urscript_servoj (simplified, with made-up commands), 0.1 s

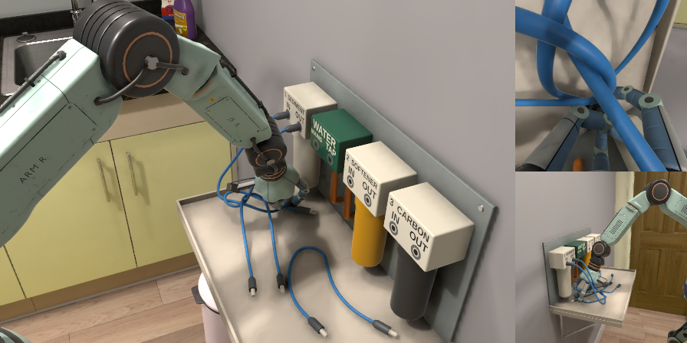R joints -28 46 90 30 15 -52, 542 353 857, 28 35 -89, 55 70 45, 36, tips 0 28 102, 21 12 146, -21 12 147. Torso joints 285. Camera 270 -487 1564, 20 79 -58, 97 -26 -2
servoj([-0.4899, 0.7979, 1.5727, 0.5156, 0.2591, -0.9055])
rq_move(191)
set_thumb([0.000, 0.028, 0.102])
set_index([0.021, 0.012, 0.146])
set_middle([-0.021, 0.012, 0.147])
set_torso([0.285])

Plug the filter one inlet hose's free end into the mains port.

servoj([-0.4889, 0.8060, 1.5573, 0.5032, 0.2658, -0.8936])
